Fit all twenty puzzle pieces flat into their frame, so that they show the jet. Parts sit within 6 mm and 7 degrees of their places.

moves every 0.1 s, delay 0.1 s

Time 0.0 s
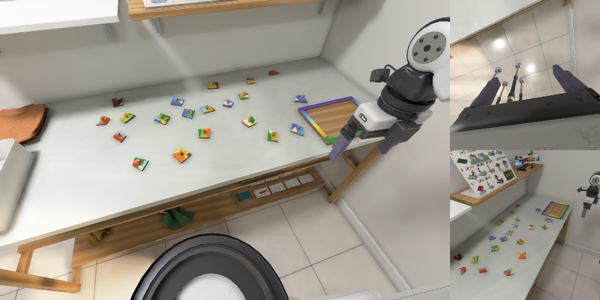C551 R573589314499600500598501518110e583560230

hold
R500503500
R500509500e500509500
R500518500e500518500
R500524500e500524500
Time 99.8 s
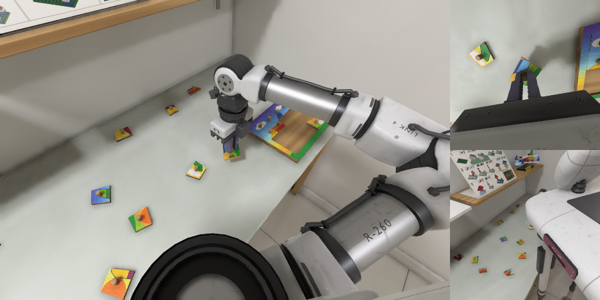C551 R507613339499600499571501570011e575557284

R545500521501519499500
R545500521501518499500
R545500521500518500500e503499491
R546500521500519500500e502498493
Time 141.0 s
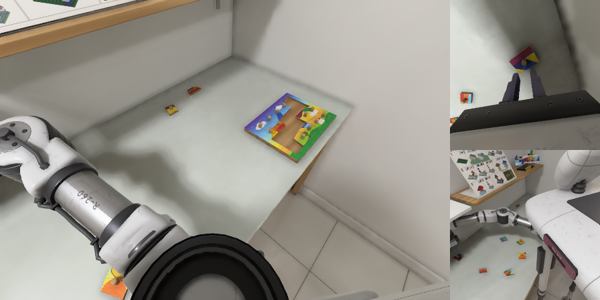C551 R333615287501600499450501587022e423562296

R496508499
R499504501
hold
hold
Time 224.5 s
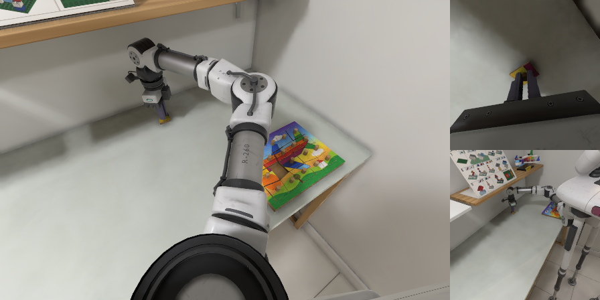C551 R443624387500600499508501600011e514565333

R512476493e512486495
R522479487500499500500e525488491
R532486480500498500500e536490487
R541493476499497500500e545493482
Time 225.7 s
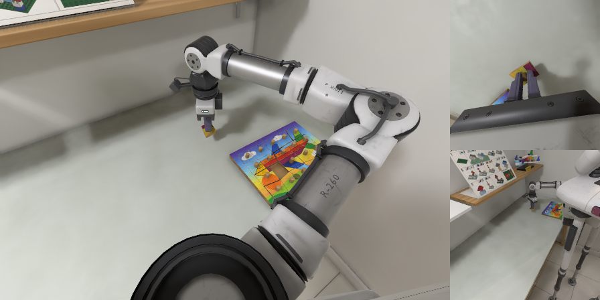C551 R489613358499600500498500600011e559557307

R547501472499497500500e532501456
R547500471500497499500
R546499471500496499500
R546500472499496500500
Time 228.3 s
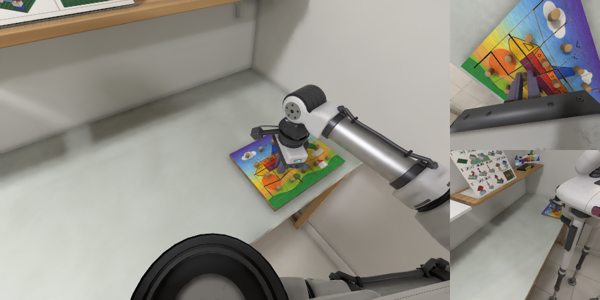C551 R539623327500600499486501599011e586569251

hold
R500500500500500500512
hold
hold
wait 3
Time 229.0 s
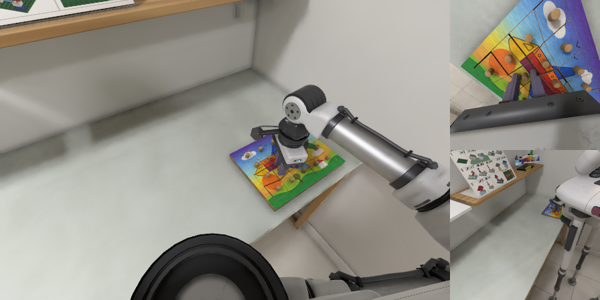C551 R539623327500600499486501599023e586569251

R500497500
R500490500
R500482500
R500475500e498485500
R499471500500500500540e497482501
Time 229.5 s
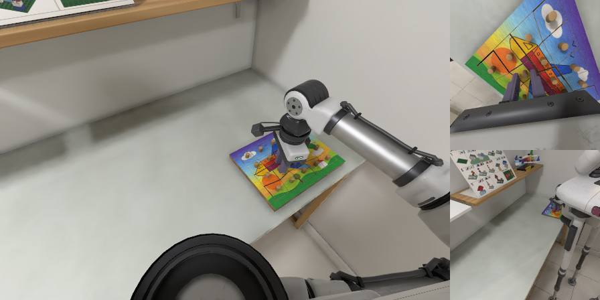C551 R539619327500600499486500599023e585567251

R498470500500501500540e497483502
R496470500500500500540e497485503
R494471500500500500540e497485503
R488472501500500500540e496484507
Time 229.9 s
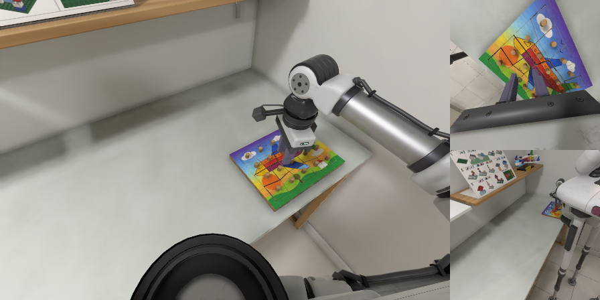C551 R538607327500600500486500599038e584560252

R479473502500500500540e494482514
R473480502500500500540e494484517
R471491501499500501540e494489518
R474499501500500501532
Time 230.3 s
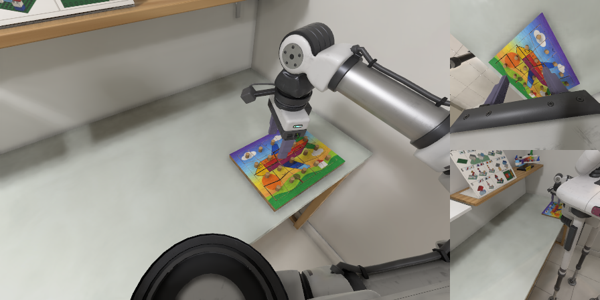C551 R530596328500600500486500599078e582553257

R482501502
R490500501500500500500
hold
hold
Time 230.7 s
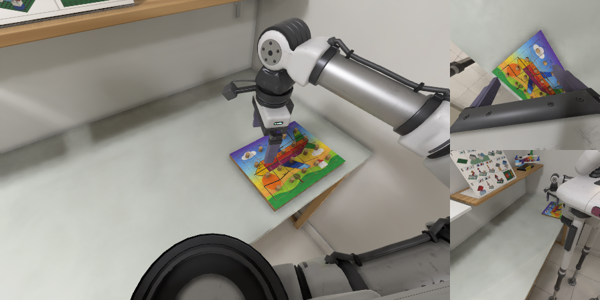C551 R522595329500600500486500599110e580550262

hold
hold
hold
hold
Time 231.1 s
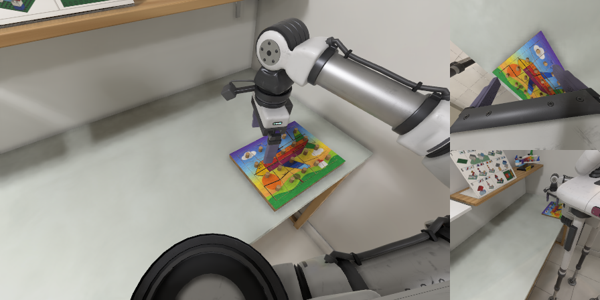C551 R522595328500600499486501599110e580550262

hold
hold
hold
hold
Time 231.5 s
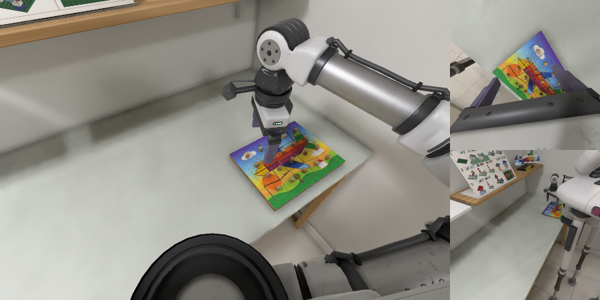C551 R522595328500600499486501599110e580550262

done
